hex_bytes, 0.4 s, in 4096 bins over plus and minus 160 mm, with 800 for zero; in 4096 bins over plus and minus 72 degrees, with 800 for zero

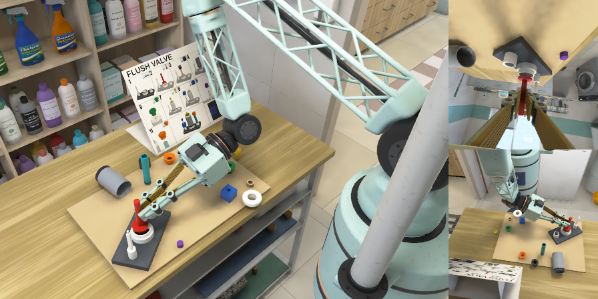R -180 824 676, -74 37 -56, 61 1 -79, 13. Camera 946, 2 67 74, 100 -3 0

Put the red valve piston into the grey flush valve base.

8B780E843800800800FFC
